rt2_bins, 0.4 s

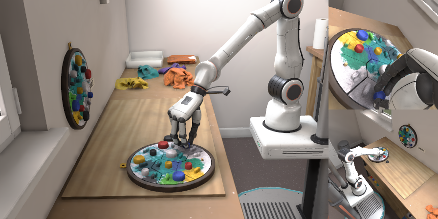R 500 234 59, 2 3 -100, 74 67 4, 13, tips 21 49 176, 34 80 178, 9 85 177, -14 61 80, -31 60 72. Base. Camera 521 1427 679, 5 -93 -37, -100 -4 -4

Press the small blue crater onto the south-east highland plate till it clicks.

0 127 128 121 128 128 128 255 128 128 128 128 127 128 128 127 128 128 128 128 128 128 128 128 128 128
